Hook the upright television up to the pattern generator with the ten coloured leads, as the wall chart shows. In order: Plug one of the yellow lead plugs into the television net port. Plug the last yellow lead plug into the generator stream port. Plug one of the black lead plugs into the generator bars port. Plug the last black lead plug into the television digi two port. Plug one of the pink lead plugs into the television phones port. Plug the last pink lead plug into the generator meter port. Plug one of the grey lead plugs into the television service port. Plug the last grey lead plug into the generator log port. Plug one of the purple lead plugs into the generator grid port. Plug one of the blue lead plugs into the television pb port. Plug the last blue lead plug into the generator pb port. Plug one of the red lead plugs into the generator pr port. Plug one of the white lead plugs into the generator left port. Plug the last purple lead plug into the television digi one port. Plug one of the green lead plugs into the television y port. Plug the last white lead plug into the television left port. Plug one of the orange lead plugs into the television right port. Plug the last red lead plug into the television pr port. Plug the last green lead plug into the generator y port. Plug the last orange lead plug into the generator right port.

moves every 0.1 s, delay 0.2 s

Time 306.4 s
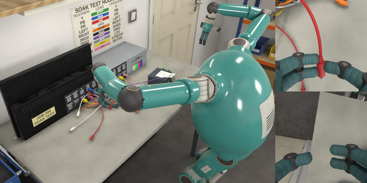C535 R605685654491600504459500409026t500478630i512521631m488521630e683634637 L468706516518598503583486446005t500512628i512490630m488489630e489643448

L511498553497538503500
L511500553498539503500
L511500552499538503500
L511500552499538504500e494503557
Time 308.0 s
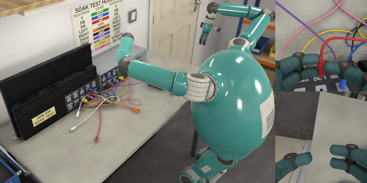C535 R605685655491600504459500409026t500478630i512521631m488521630e683634637 L474713593486599491432484428005t500512628i512490630m488489630e487656524

hold
hold
L495501504501500502500
L490501508503501503500
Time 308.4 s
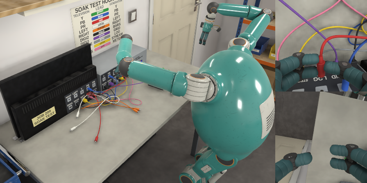C535 R605685654491600504459500409026t500478630i512521631m488521630e683634637 L473714593486599491432484428005t500512628i512490630m488489630e487656524

L488501510503502503500
L488501509503501503500
L491501508
L494501505501500501500
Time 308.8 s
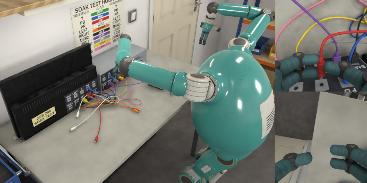C535 R605685654491600504459500409026t500478630i512521631m488521630e683634637 L468715597482598495432484429005t500512628i512490630m488489630e488657526

L496500503
L497500503
L497500503
L497500503
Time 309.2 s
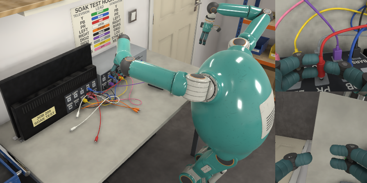C535 R605685654491600504459500409026t500478630i512521631m488521630e683634637 L466715599481598496432484429005t500512628i512490630m488489630e489657528

hold
hold
hold
hold
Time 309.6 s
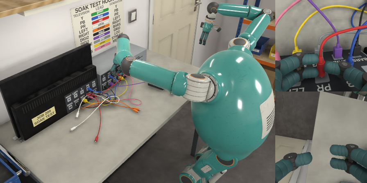C535 R605685654491600504459500409026t500478630i512521631m488521630e683634637 L466715599481598496432484429005t500512628i512490631m488489630e490657529

hold
hold
hold
hold
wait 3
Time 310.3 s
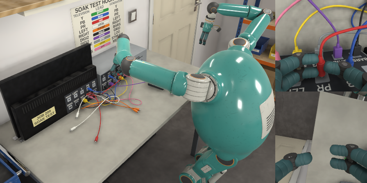C535 R605685654491600504459500409026t500478630i512521631m488521630e683634637 L466715599481598496432484429005t500512628i512490631m488489630e490657529

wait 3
L497500502t500488493i500511494m500510495
L496500503
L495500503t500487492i500512493m500511494
L494500504
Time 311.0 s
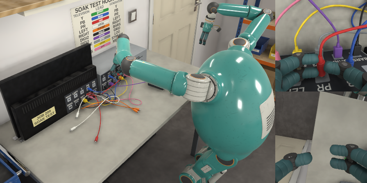C535 R605685654491600504459500409026t500478630i512521631m488521630e683634637 L466715600481598496432484429005t500512628i512490631m488490630e490657529

L493500505
L492501506
L491501506
L490500506
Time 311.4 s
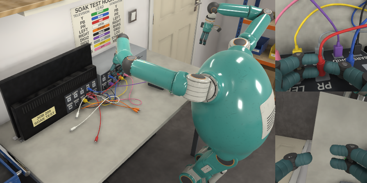C535 R605685654491599504459500409026t500478630i512521631m488521630e683634637 L465715600482598496431484429005t500512628i512489631m488490630e491657530

L493500505
hold
hold
hold
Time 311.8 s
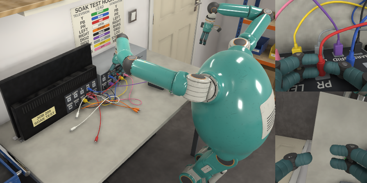C535 R605685654491599504459500409026t500478630i512521631m488521630e683634637 L464715601481598496431484429005t500512628i512490631m488490630e491658531

R489502494 L497500502
R479504485499500499500 L500500500t500490494i500509495m500508496e498495497
R471505478499500498500 L500500500t500497499i500503499m500503499e499495498
R467505473499500498500 Lt500501500i500499500m500499500
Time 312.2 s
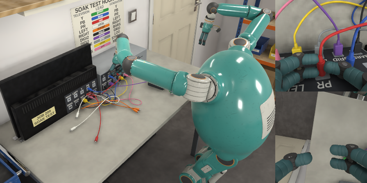C535 R601685651492600504459500409026t500478630i512521631m488521630e680634639 L464715600481598496432484429005t500512629i512490631m488490630e490657530

R462506467499500498500 L500497501t500502500i500498500m500498500
R457506463498500498500 L501493500t500500499i500500499m500500499
R454507462498500498500 L507488493t500500499i500499499m500499499
R455507462498500498500e437500518 L515486484t500506500i500493500m500494500
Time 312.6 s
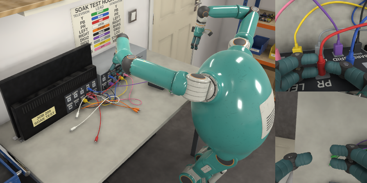C535 R585688637495600503459500409026t500478630i512521631m488521630e662634650 L465713601481598496432484429009t500514629i512488631m488488630e490656530

R458506463499500498500e440498512 L518483472500501499500t500508501i500491500m500491501
R461505465499500498500 L517482462501502499500m500492501
R465504470 L512482452502502498500
R470505474499500499500 L508485445501502497500
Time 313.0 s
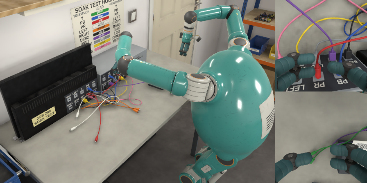C535 R567690621499600501459501409026t500478630i512521631m488521630e635634655 L472706590481598497431485430022t500520629i512481631m488481630e484652517

R476503479 L505485440501503497500t500501500
R481503484499500500500 L503485439501503497500e493488436
R489502490 L502486438501503497500e499486434
L502486438502503497500
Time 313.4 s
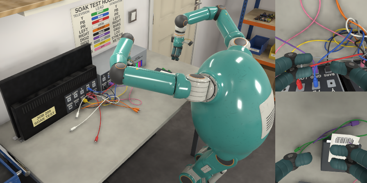C535 R557692612500600500459500409026t500478630i512521631m488521630e619635654 L475700565484599501427489432026t500522629i512479631m488479631e479648491

L502486438502503497500
L501487439501503497500
L501486439501503498500
L501486439501503498500
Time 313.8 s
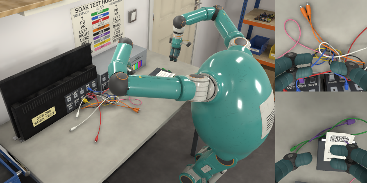C535 R556692611500600500459500409026t500478630i512521631m488521630e617635654 L476694539488599505424494435026t500522629i512479631m488479631e483643463

L501487443501503498500
L501488447501502498500
L501489453501502498500
L501491459500502498500
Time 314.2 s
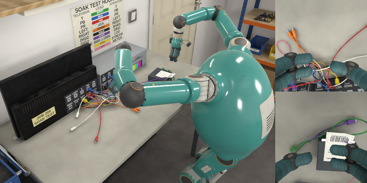C535 R556692611500600500459500409026t500478630i512521631m488521630e618635654 L477688515491599507421498438026t500522629i512479631m488479631e498636438

L501493466
L500494474
L500496485e513500489
L500499495500500500500
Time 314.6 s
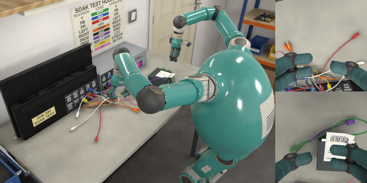C535 R556692611500600500459500409026t500478630i512521631m488521630e618635654 L478685500494599508420500440026t500522629i512479631m488479631e511631427

hold
hold
Lm500499500
Lt500506507i500494506m500494506
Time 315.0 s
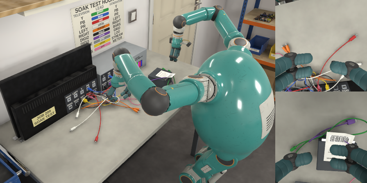C535 R556692611500600500459500409026t500478630i512521631m488521630e617635654 L478685498494599508420500440026t500522629i512479631m488479631e513632426

Lt500520515i500478515m500478515
Lt500540517i500459517m500459517
Lt500542510i500455509m500455509
hold
Lt500517498i500484498m500484498
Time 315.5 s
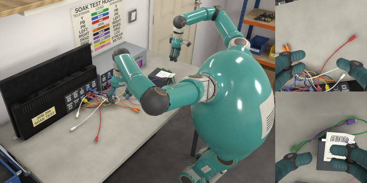C535 R556692611500600500459500409026t500478630i512521631m488521630e617635654 L478685498494599508420500440084t500550647i512450648m488449648e512632426

hold
hold
R508498507 L508502509500495499500t500496499i500504500m500504500
R516496514e524497503 L517504519500489499500t500488500i500512500m500512500
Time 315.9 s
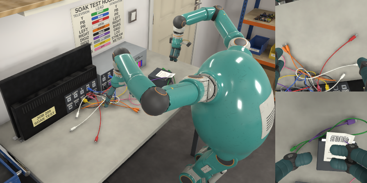C535 R556692611500600500459500409026t500478630i512521631m488521630e617635654 L478685498494599508420500440126t500574646i512426647m488426647e512632426

R522495520e532497503 L525506527499483499500
R524495522e535497502 L530507532499478498500t500490499i500510499m500510499
R523496521 L535509538499474497500t500493499i500510499m500511499
R521495519 L539509542499470497500t500494500i500511500m500511500
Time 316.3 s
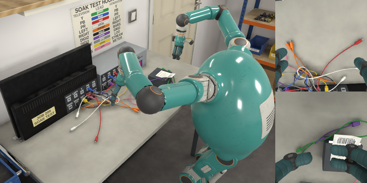C535 R563691617500600500459500409026t500478630i512521631m488521630e630634655 L486687507493600506433499426109t500564646i512437647m488437647e504634433

R518496516 L540509544500468497500t500495500i500512500m500512500
R515497513 L541510545500468497500t500494500i500512500m500513500e464510563
R509498508 L541510544499467497500t500493500i500512500m500512500e470506570
L541510544499467497500t500492500i500512500m500512500e478503572
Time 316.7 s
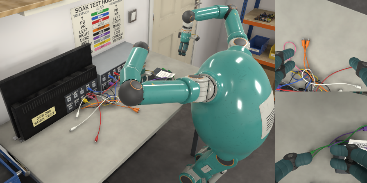C535 R571689625500600500459500409026t500478630i512521631m488521630e641634655 L502691525493600502471500404089t500556646i512450647m488450647e487639456

L542510544500467497500t500491500i500512500m500512500
L541510544500467497500t500491500i500512500m500512500
L542510544500467497500t500491500i500512500m500512500
L541510544501468497500t500491500i500512500m500512500
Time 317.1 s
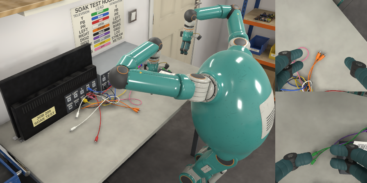C535 R573689626500600500459500409026t500478630i512521631m488521630e642634655 L519695544495600499518500402065t500547646i512464647m488465647e480640487

L538510541501470497500t500488500i500505500m500505500
L535513537501471498500t500488500i500505500m500505500
L529517530501475498500t500488500i500504500m500503500
L522521523501480499500t500498500i500502500
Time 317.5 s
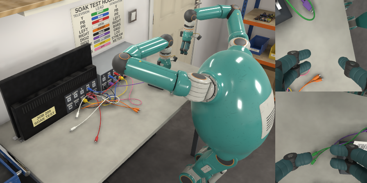C535 R573689626500600500459500409026t500478630i512521631m488521630e642634655 L535699563499600498559499419042t500535646i512475647m488476647e485641514

L512523514501487499500t500492498i500509498m500509498
L505522506501494499500t500497500i500501500m500501500
L501515501t500490497i500506498m500506498
Lt500499501i500497501m500497501
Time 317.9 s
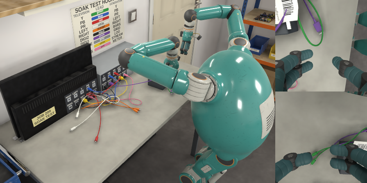C535 R573689626500600500459500409026t500478630i512521631m488521630e642634655 L543708571500600499578500437027t500526645i512481646m488481646e487646523

Lt500495499i500503499m500502499
Lt500501501i500497501m500496501
L500500501500497500500t500505501i500494501m500493501
L497500502500484500500i500493501e500495499
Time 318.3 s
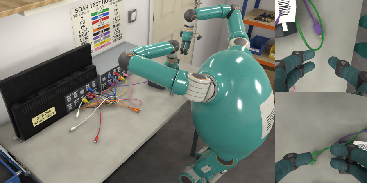C535 R573689626500600500459500409026t500478630i512521631m488521630e642634655 L543711571500600500578500437021t500520644i512482646m488482646e487647523

L495500503500471500500
L494500503499464500500
L495501503499463500500
L495504502500463499500
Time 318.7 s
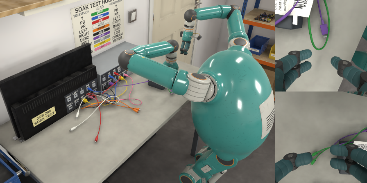C535 R573689626500600500459500409026t500478630i512521631m488521630e642634655 L542711572500600500595500469033t500526646i512476647m488475647e487645523

L496505501500463499500
L498506500499463500500
L499506501499465500500
L500504501500474500500e501497501
